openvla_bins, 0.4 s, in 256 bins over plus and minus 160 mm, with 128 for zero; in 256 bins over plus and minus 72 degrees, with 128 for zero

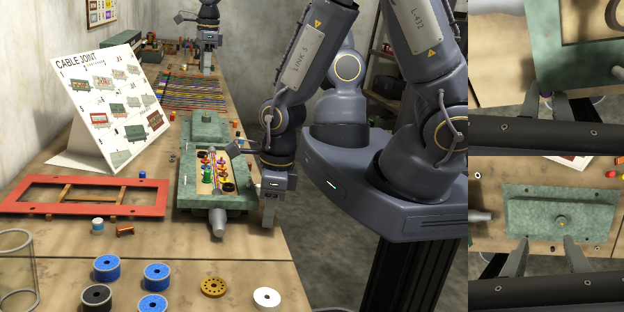R -90 -264 1169, -9 92 38, -24 -39 89, 46. L 70 129 779, -9 92 38, 11 -37 92, 15. Base. Camera 427, 9 -92 -38

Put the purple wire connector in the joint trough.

128 128 128 128 128 128 107 130 106 120 128 128 128 15 128 128 128
